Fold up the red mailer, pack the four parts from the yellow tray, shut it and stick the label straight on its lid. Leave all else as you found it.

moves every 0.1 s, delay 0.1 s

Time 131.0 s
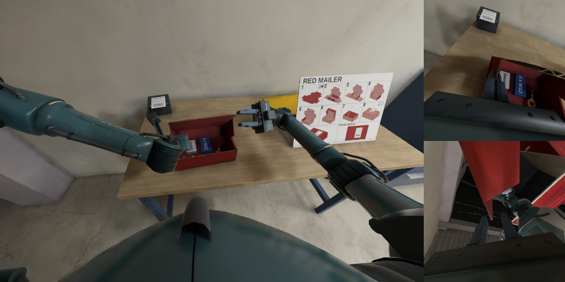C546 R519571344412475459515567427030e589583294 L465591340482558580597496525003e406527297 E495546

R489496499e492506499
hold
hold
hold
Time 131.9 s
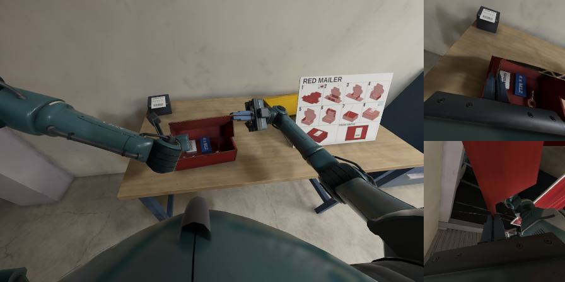C546 R514569343412475459515567428002e585586294 L465592340482558580597496525002e407527297 E495546

hold
L500499501499500500500
R501501500501501500500 L500498498499501501512
R501502500504501501500 L500494492499504503500
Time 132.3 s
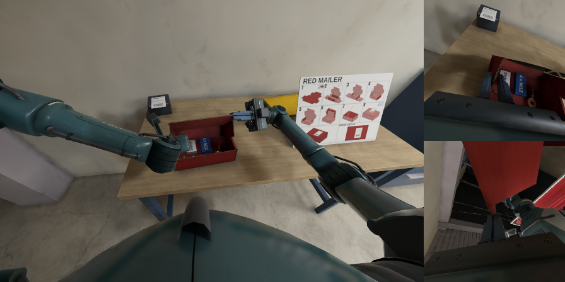C546 R514569343412475459515567428002e585586294 L464592340483559579597496524018e406527297 E495546

R501503498509500502500 L498489484499505504507
R501505496515500503500 L493484477500503503500
R501507495519500504500 L484482480497504505483e482481485
R501509495522501504500 L468485496489512512500e466473468
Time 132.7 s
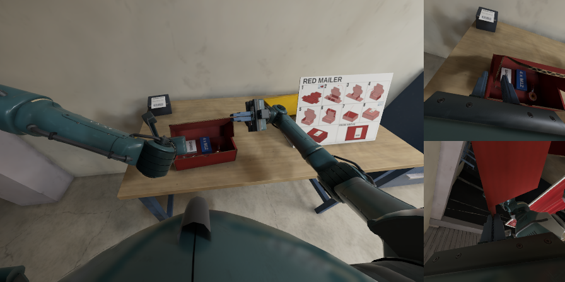C546 R514570342413478456513576437002e584586294 L463588334485559579598500519030e403524295 E495546

R501510495525501504500 L460488513482519518482e458470457
R501512494528501505500 L462490523479523518500e467475459
R501514495529501505500 L474490530479525517494
R501515495530501505500 L487491538479527515500
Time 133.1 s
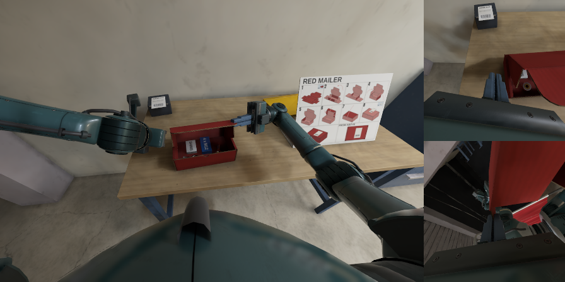C546 R515574339415490449506596472002e583585295 L447582338489575566596525488000e388511278 E495546

R501515497530501505500 L498494543478527513500
R500516498530501506500 L505494546479527511500
R500516498529501505500 L510496545480527510500
R500516499529501505500 L519501544481528511500
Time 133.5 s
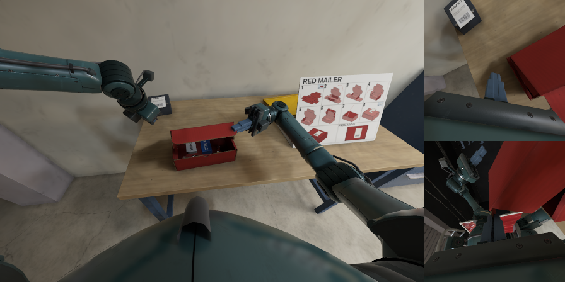C546 R515580338415503447498600509002e584586295 L446579354494589546581531450000e394508283 E495546

R500515501530501505500 L531507540484529511500
R500515502529501505500 L547514531490527509500e558519535
R500515502528501505500 L558522523495524508500e561521529
R500514503527501505500 L563527518499522507500e561523523
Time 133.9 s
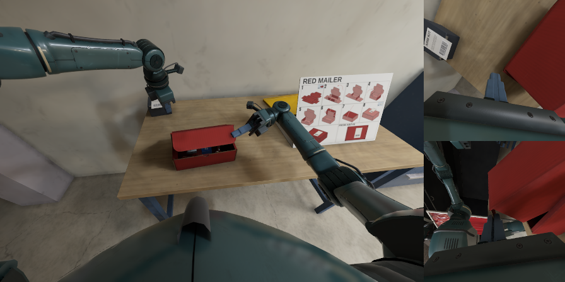C546 R515586337414517452490587549002e585588292 L459581370496597526549525416000e416515298 E495546

R499513504526501505500 L559533515500520506500e557529517
R499511504523501504500 L542547509500515504500e543535512
R500510503519501503500 L523557504500508502500e527534506
R500506502511501501500 L508548502501503501500
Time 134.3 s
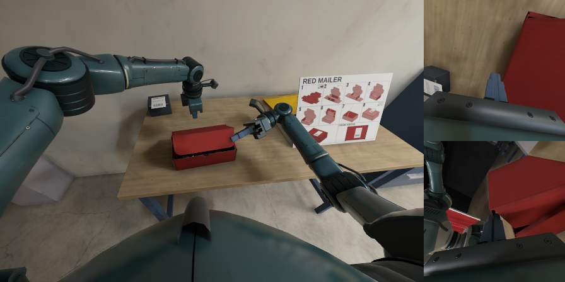C546 R515591338412526460484562576002e586590290 L483596376495597525522525406000e439527306 E495546

L502532502
L500519501
L499512501
hold
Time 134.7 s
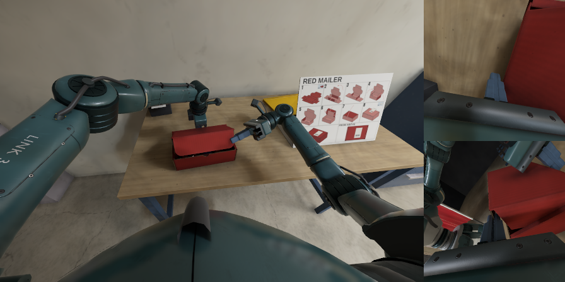C546 R515592339412528463483554582002e587591288 L485611377495597525519526405000e443536307 E495546

hold
hold
hold
R500501501500501500514
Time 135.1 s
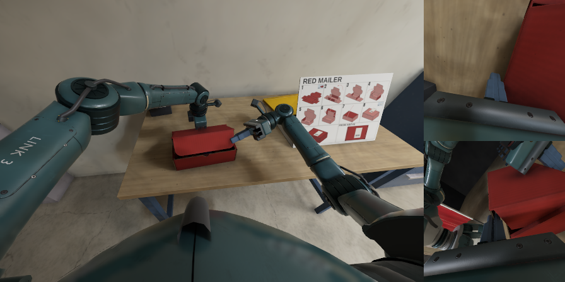C546 R515592338412528463483555582002e587591288 L485612377495597526519526405000e443537307 E495546

hold
hold
hold
R501500502498500499514
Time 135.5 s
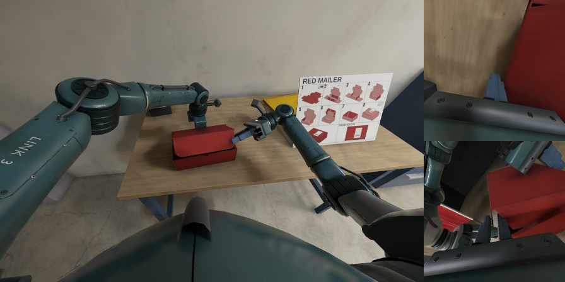C546 R515592338411528463483555582016e587591288 L485612377495597526520526405000e443537307 E495546

R508495503488500497500
R516489505478501495500 L501502498499501500500
R525486509475500495500
R526485509479502495470e509484510
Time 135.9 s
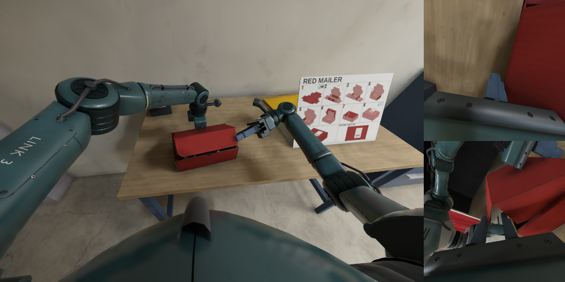C546 R520589339413524458487571569030e587589290 L485612377495597525519526405000e443537307 E495546

R514489499489510489500
R501493488498518481500 L501501500
R495495481502522477500
R494494480503524476500
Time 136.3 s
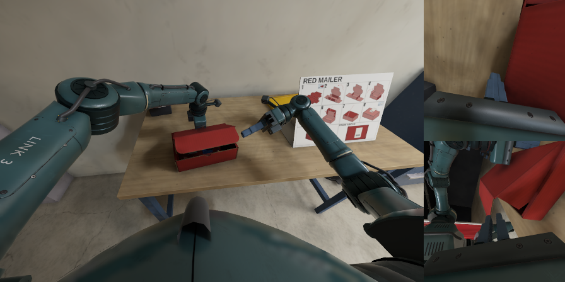C546 R524585337412541475520579559002e601584284 L485612377495597525519525405000e443537307 E495546

R494494479502525475500
R495494478502525474500
R492493479503524474500
R488493481503523474500
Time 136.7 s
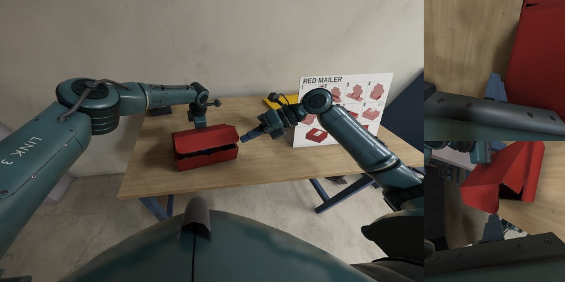C546 R522583329427568503561563548000e611578278 L485612377495597525519525405000e443537307 E495546

R477493487503520474500
R464493494504517474500
R453492499504514474500e427477567 L500501500
R449493501505511475500e422458560
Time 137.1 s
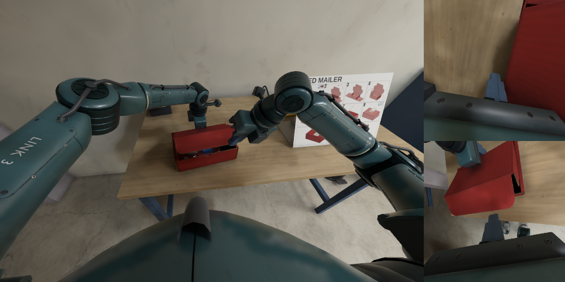C546 R511580324462589525590530530000e600571295 L485612377495597525519525405000e443537307 E495546

R456504502505508478500e435454542
R467519502504506483500e452465524
R481528504501504491500e475482510
R492529506500502497500e494497502
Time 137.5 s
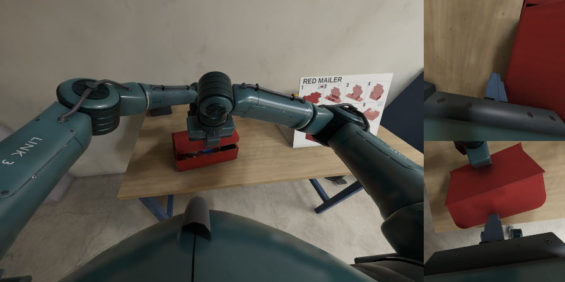C546 R494586325494594534598500520000e570553314 L485613377495597525519525405000e444537307 E495546

R498525508
R499521508
R499518510
R499516512
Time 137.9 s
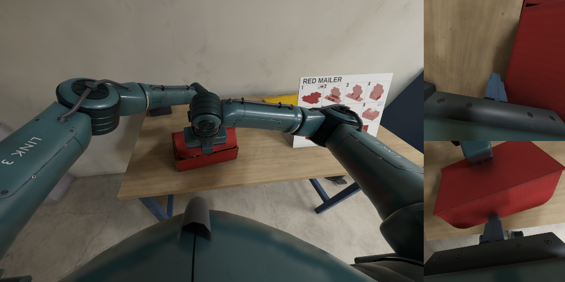C546 R493594328494594534598500519000e570555314 L485613377495597525519525405000e443537307 E495546

R499514512
R499512512
R499507509
hold
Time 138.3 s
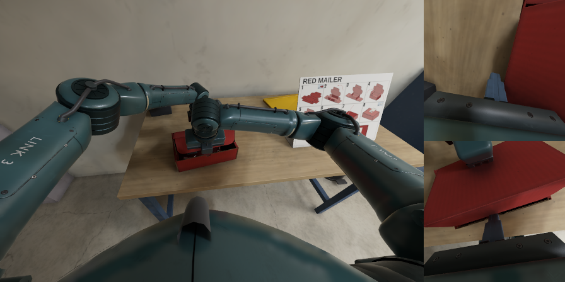C546 R492599332494594533598500519000e570558313 L485613377495597525519526405000e443537307 E495546

hold
hold
L500503501
R500500502 L500506501
R500502502 L499509502
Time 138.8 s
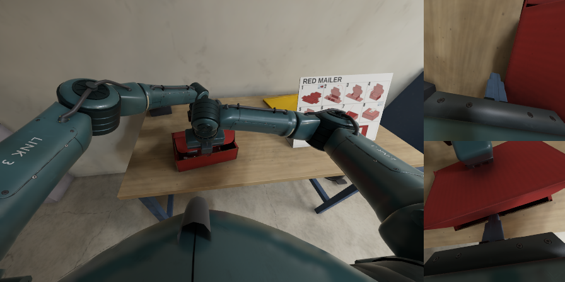C546 R492600333494594533598500519000e570558313 L485613377495597525519525405000e443537307 E495546

R500504501 L499510502
R500507500 L500511503
R500508500 L500511503
R500509500 L499511503
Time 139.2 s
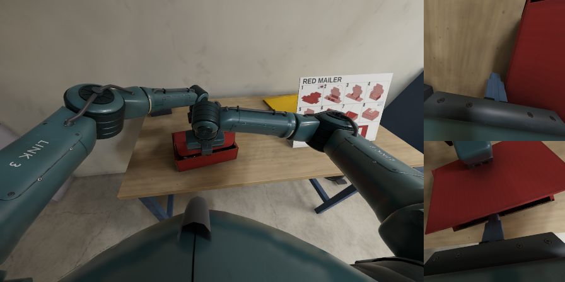C546 R492602332494594533598500519000e570559313 L485616378496597524519524405000e445541307 E495546

R500507499 L499511503
R501503496 L499511503
R502496492 L499510503
R502485489 L499510503
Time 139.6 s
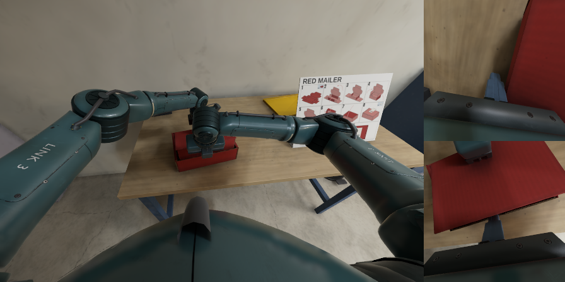C546 R492604331494594533598500519000e571560313 L485618379496597524519524405000e446542307 E495546

R502476491 L499510503
R499481504 L499509503
R496491519e497490503 L499508503
R495503527
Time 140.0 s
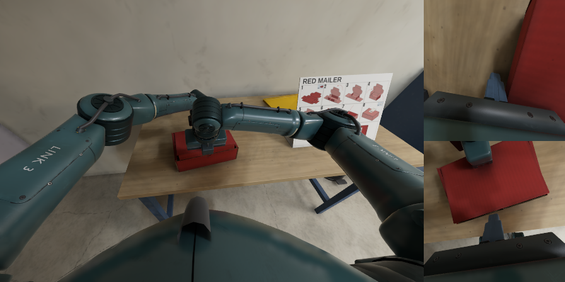C546 R493596330493594534598500519000e571557314 L485620379496597524519524405000e447544307 E495546

R496511525
R497518516
R498520508
R499519503
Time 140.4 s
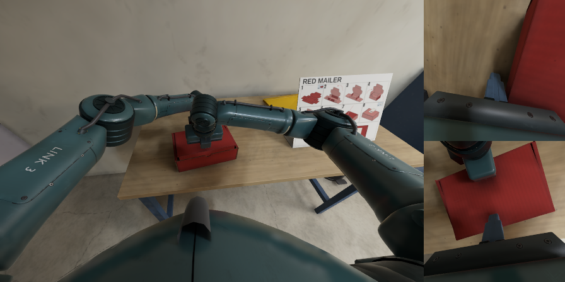C546 R491601339494594533598500519000e569557314 L484621379496597524519524405000e447545307 E495546

R500516501
R501510501
hold
hold
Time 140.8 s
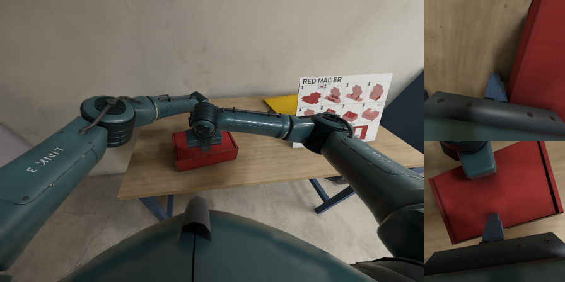C546 R491605339493594534598500519000e569560313 L484622380495597525519525405000e447545307 E495546

R501490500 L501486497501499500500
R502476502499498499500 L501469494500497500500
R509468508498490498500 L501453491500496500500e486462500
R518472514497482497500 L499446490501496500510
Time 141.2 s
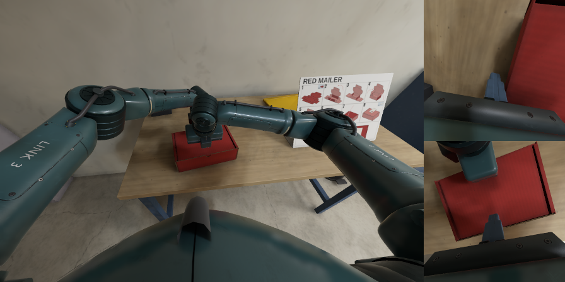C546 R491599339493594533597499522000e569558313 L485613378494597525521526406000e445540307 E495546

R525482519495476495500 L487451496505498499506
R527491521495473494500 L473463505510500498508
R528496522495472494500 L457479515515504497500
R528497522495472495500e516489497 L449492522518507496506e449488487
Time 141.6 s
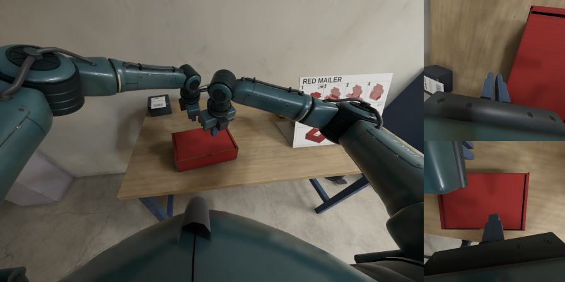C546 R502593348491597523584495555000e577552313 L477595378496593535524535410008e433525305 E495546

R528497521494472495500 L445498524519507496500
R528496521495472494500 L445498524519507496505
R529496521495472494500 L445498523519508496500
R529497521495472494500 L445498524520508497505e455520480
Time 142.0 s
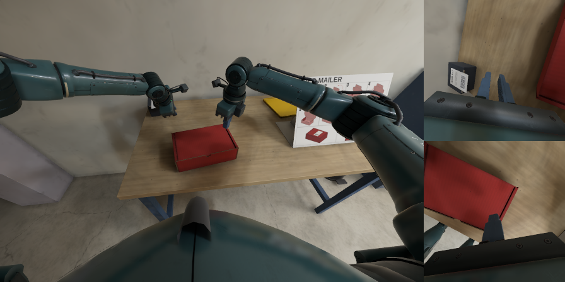C546 R514591357492599512555495584000e582547312 L454593388506580560517558421017e412522299 E495546

R529497521495472494500 L445497524520507497500
R528497520495473494500 L447496522519507496500
R523497517496478495500 L457496518516506497500
R517498512497484497500 L469497513512504498500
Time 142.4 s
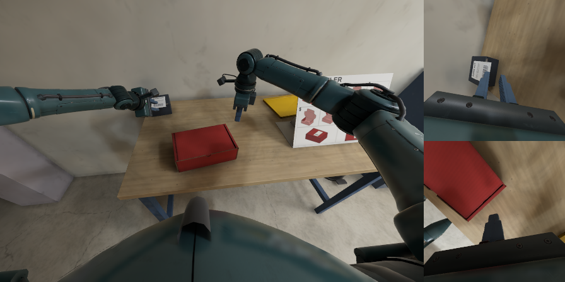C546 R526589366498600502518499598000e581544313 L431592397517560578513577438022e395531290 E495546

R509500506499491498500 L484498507507502499500
R503500502 L494499502503501500503
L499499501
R500500500500500500500
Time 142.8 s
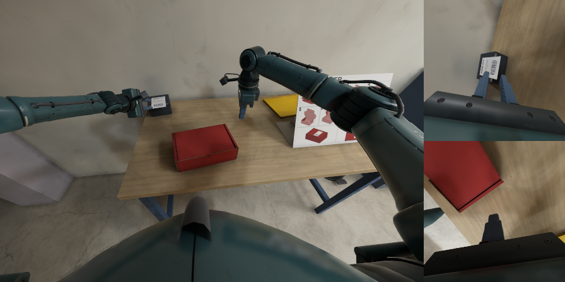C546 R529589368500600500507500600000e580543313 L425591400520552583512583445025e392534288 E495546

R500500500
hold
hold
L503506501504500501500
L503512503510500502500
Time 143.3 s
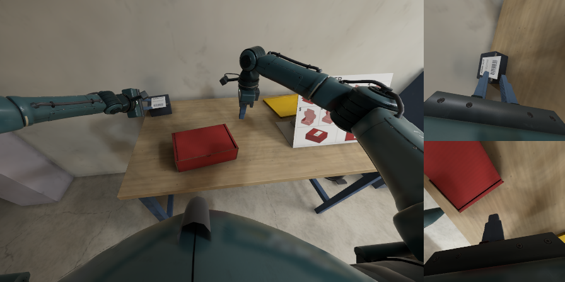C546 R529589368500600500507500600000e580543313 L425591400520552583512583445025e392534288 E495546

L501516505514500504500
L500514506516500505500
L501515507518500505500
L501515508519500505500
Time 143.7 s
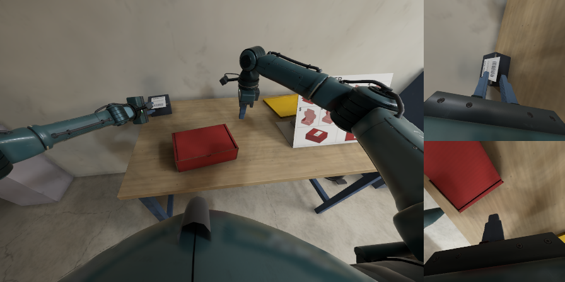C546 R529589368500600500507500600000e580543313 L426596402518538591507591460025e390555284 E495546

L500514510518500505500
L501511515514500504500
L502508519510500503500
L504505522507499502500
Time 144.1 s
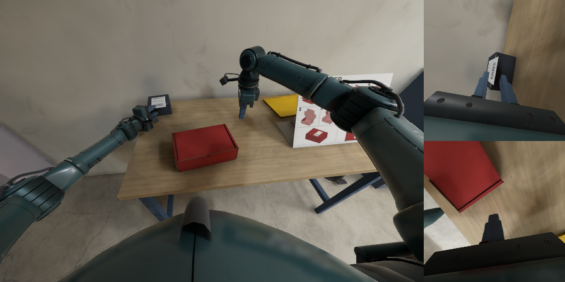C546 R529589368500600500507500600000e580543313 L426602406516516597501599483025e402581280 E495546

L503503519504499501500
L503500515503500501500
L501499510502500501475
L502500505
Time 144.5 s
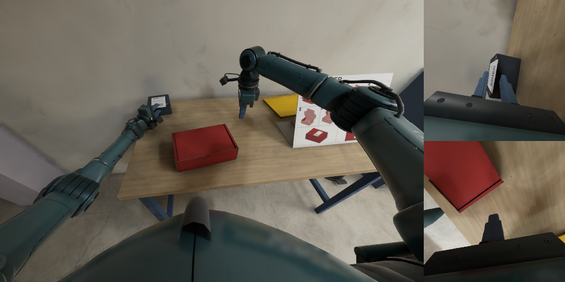C546 R529589368500600500507500600000e580543313 L427604414516510598499600490025e416585286 E495546

hold
hold
hold
hold
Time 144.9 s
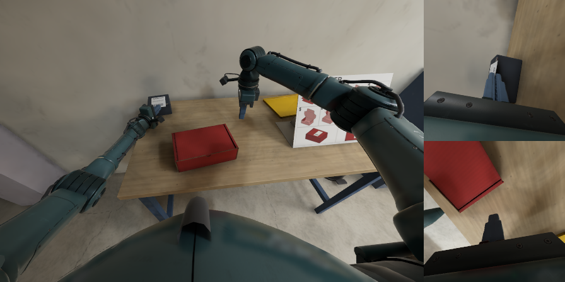C546 R529589368500600500507500600000e580543313 L428604415516509598499600491000e419584287 E495546

hold
hold
hold
hold
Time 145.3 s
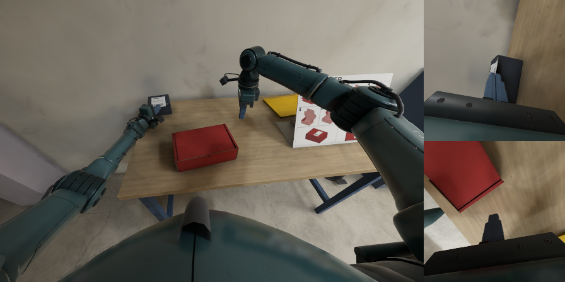C546 R529589368500600500507500600000e580543313 L428604415516509598499600491000e419584287 E495546

L499502500
hold
hold
L499496500
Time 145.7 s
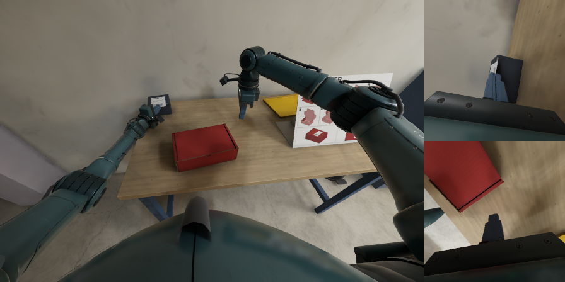C546 R529589368500600500507500600000e580543313 L428604415516509598499600491000e419584288 E495546

L499488500
L500469499
L504456495
L518461482
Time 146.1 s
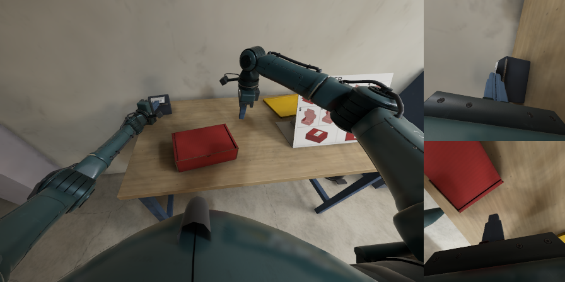C546 R529589368500600500507500600000e580543313 L428595415515509598499600491000e413582287 E495546

L531476469
L539486461
L541489458e483503484
L541490458
